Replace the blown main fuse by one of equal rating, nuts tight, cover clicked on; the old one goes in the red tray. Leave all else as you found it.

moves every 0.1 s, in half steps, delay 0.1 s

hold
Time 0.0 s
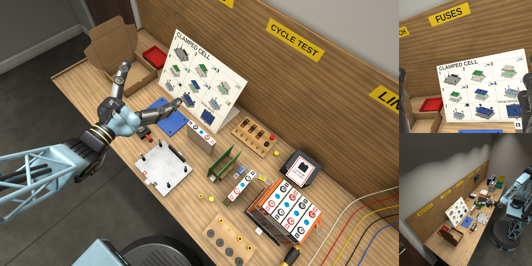C564 R465631350554506584577537448152t500408676i530590678m500590678r470590678e432533223

R503500499
hold
B500500501
B500500502
R503498499 B500500503
B500500504
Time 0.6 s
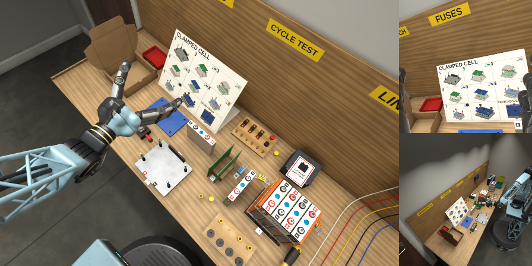C564 R465631350554506584577537448152t500408676i530590678m500590678r470590678e432533222

R506500499500502500500 B500500505
R507500500 B500500505
R510500500500502500500 B499500506
R514500497500502500500 B499500506
R514500497500502500500 B500500507
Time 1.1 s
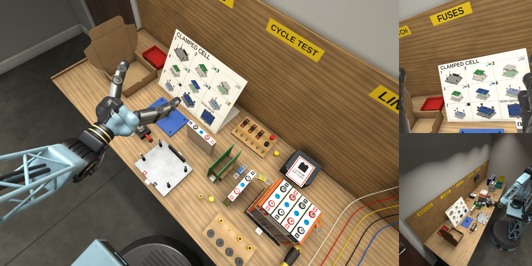C564 R464631350554506584577537448152t500408676i530590678m500590678r470590678e432533222

R516500499500502500500 B500500507
R517500500500504500500 B500500508
R518498498 B499500509
R518500498500502500500 B499500509
R521500498500504500500 B500500510
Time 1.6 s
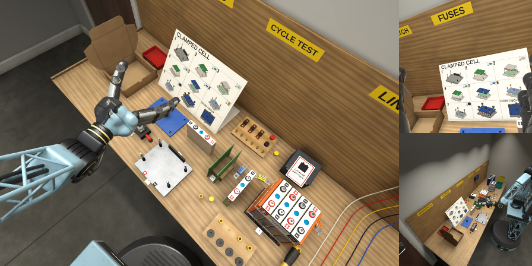C564 R463631350553506585578537449152t500408676i530590678m500590678r470590678e431533222

R524500497500504500500 B500500511
R524500500500504500500 B500500511
R524498497500504500500 B499500511
R527500496500506500500 B499500512
R528500498 B499500513
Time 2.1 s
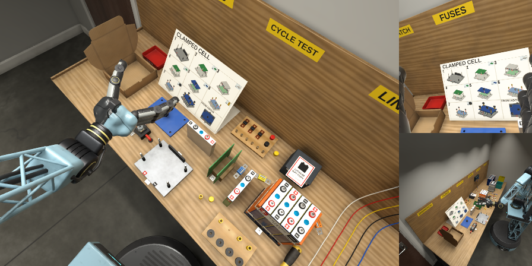C564 R462630350553506585578537449152t500408676i530590678m500590678r470590678e430533222

R528500498500504500500 B500500514
R531500497500506500500 B500500514
R531500497500506500500 B499500515
R534500497500506500500 B499500515
R535498495500506500500 B499500516
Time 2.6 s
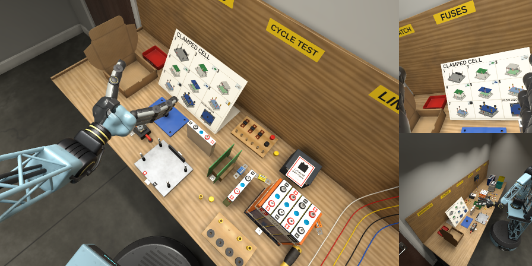C564 R461631350552506585578536450152t500408676i530590678m500590678r470590678e429533222

R536500498500506500500 B499500516
R538500497500506500500 B499500517
R539500496500508500500 B499500517
R541500497500508500500 B499500518
R540500498500506500500e498502503 B500500518
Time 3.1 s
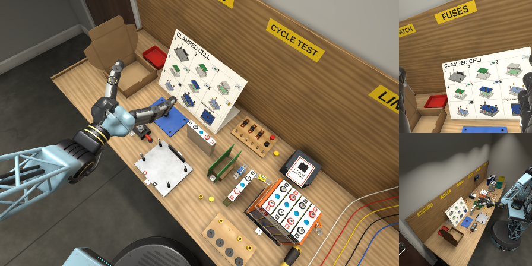C564 R460630350552506585578536449152t500408676i530590678m500590678r470590678e427533222

R541500497500506500500 B500500519
R544500496500508500500 B499500519
R545500495500508500500 B499500520
R547500496500508500500 B499500520
R546500497500508500500 B499500521
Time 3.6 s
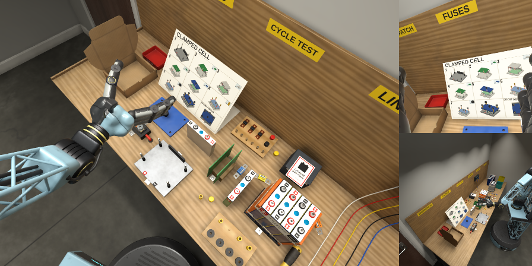C564 R459630351551506586579536450152t500408676i530590678m500590678r470590678e425533222

R547500496500508500500 B499500521
R549500495500510500500 B499500521
R553500497500510500500 B499500522
R551500496500508500500 B499500522
R551500496500508500500 B499500522
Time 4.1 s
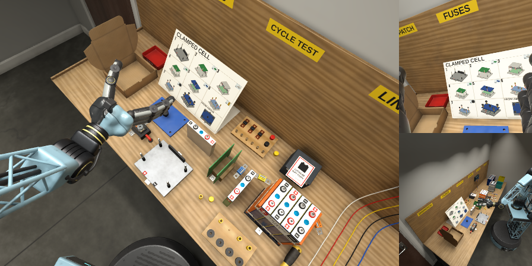C564 R459631351551506586579536450152t500408676i530590678m500590678r470590678e423534222

R554500496500510500500 B499500523
R554500496500510500500e501500506 B499500523
R552498495500510500500e501500506 B499500523
R555498494500510500500e503500507 B499500524
R557500495500510500500 B499500524
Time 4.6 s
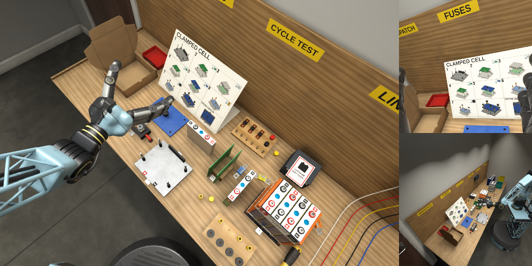C564 R458630351551506586579536451152t500408676i530590678m500590678r470590678e420534221

R556502497500510500500 B499500524
R556500497500510500500 B499500524
R558500496500510500500 B498500525
R559500495500510500500 B498500525
R559498495500510500500 B499500525
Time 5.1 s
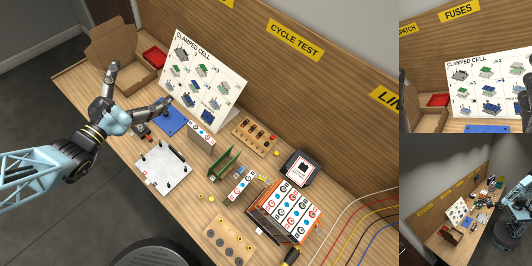C564 R458631351551506586579536451152t500408676i530590678m500590678r470590678e418534221

R558500496500510500500 B499500525
R561500496500510500500e500502507 B499500525
R559500495500510500500 B499500526
R559500495500510500500 B499500526
R561500496500512500500 B499500526
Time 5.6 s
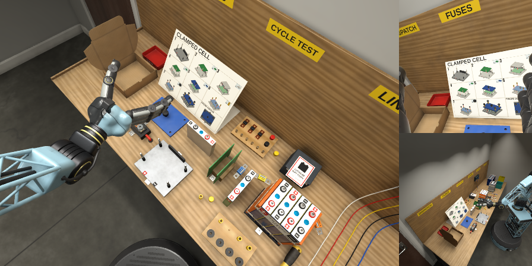C564 R457630351550506586579536452152t500408676i530590678m500590678r470590678e414535221

R562500494500512500500 B499500525
R561500496500510500500 B499500526
R561500496499510502500 B499500526
R561500496500512500500 B498500526
R561500496500512500500e497504512 B498500526
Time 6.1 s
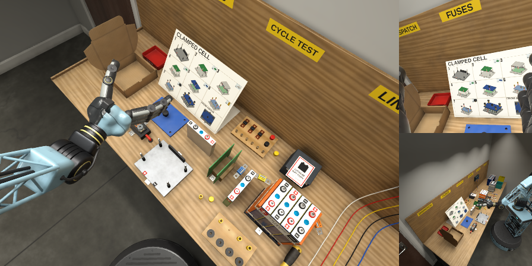C564 R457631351550506586579537451152t500408676i530590678m500590678r470590678e412535221

R561500496500510500500e499502512 B499500526
R562498494500510500500e502502511 B499500526
R564500495500512500500 B499500526
R561500496500510500500 B499500526
R561500496500510500500 B499500525
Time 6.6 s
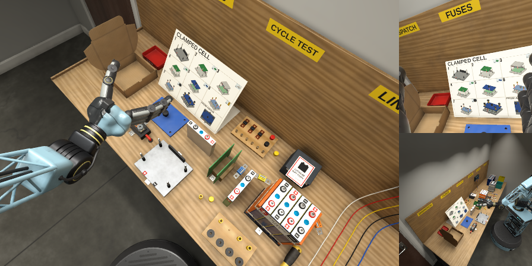C564 R457630351550506586579537451152t500408676i530590678m500590678r470590678e408536220

R564500495500512500500 B499500525
R562498494500512500500 B499500525
R558500496500510500500 B499500526
R561500496500510500500e498504513 B498500525
R560500498500510500500e495504514 B498500525
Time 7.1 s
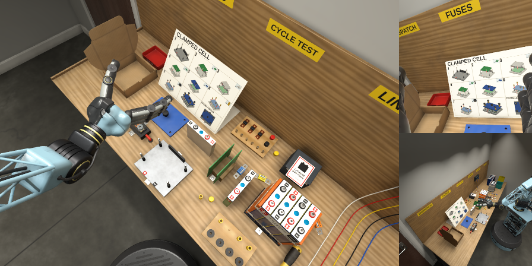C564 R457631351550506586579537451152t500408676i530590678m500590678r470590678e405536220

R559498495500510500500 B499500525
R559500495500510500500 B499500525
R558502496500512500500 B499500524
R558500496500512500500 B499500524
R558500496500510500500 B499500524
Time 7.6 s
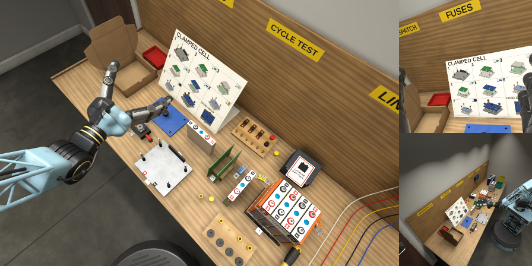C564 R457631351550506586579537451152t500408676i530590678m500590678r470590678e401537220

R559500495500510500500 B499500524
R559500495500510500500e498504513 B499500523
R556500497500510500500e498504513 B499500523
R557500495500510500500e500504514 B499500523
R557500495500510500500e501504516 B499500523
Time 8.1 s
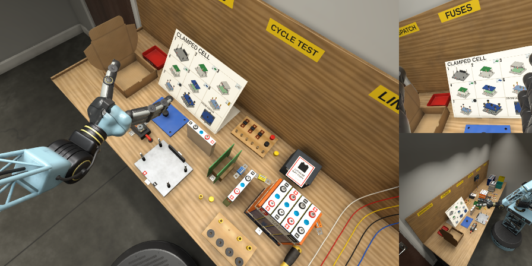C564 R458630351550506586579537451152t500408676i530590678m500590678r470590678e398538220

R553500497500510500500e501504516 B499500522
R553500497500510500500e503502514 B499500521
R554500496500510500500e503502514 B499500521
R552500495500508500500e503502514 B499500521
R549500495500508500500e501502513 B499500521
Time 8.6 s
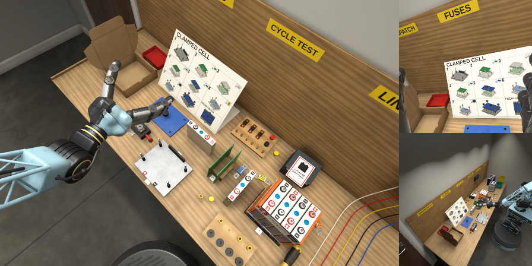C564 R458631351551506586579537451152t500408676i530590678m500590678r470590678e395539220

R551500496500508500500e503504514 B499500520
R550500498500510500500e501504516 B499500520
R548500497500510500500e501502516 B499500519
R544500496500508500500e501502513 B499500519
R547500496500508500500e501504513 B499500518
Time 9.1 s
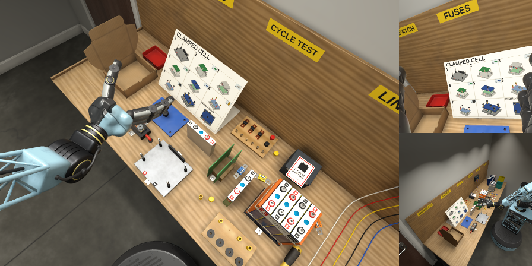C564 R459631351551506586579537450152t500408676i530590678m500590678r470590678e393540220

R546500497500508500500e503504514 B499500518
R546498497500508500500e503502514 B499500517
R543498498500508500500e502502511 B499500517
R541500497500506500500e504502512 B500500516
R539500496500506500500 B500500516
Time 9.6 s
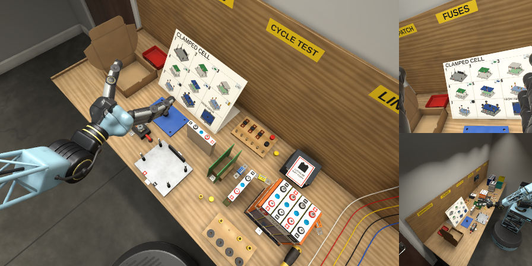C564 R459630351551506586579537450152t500408676i530590678m500590678r470590678e391541220

R539500496500508500500 B499500515
R538500497500508500500 B499500515
R537500496500506500500 B499500514
R536500498500506500500 B499500514
R534500497500506500500 B499500513
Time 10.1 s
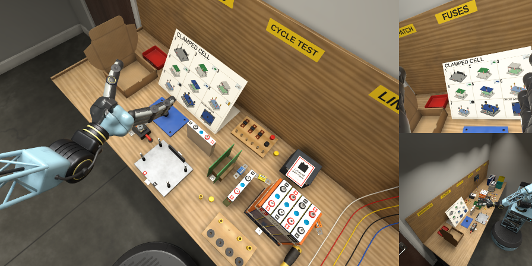C564 R460630350552506585578537450152t500408676i530590678m500590678r470590678e390542220

R531500497500506500500 B500500512
R533500498500506500500 B500500512
R533500498500506500500 B500500511
R528500498e497504508 B499500511
R526500498500504500500e497504508 B499500510
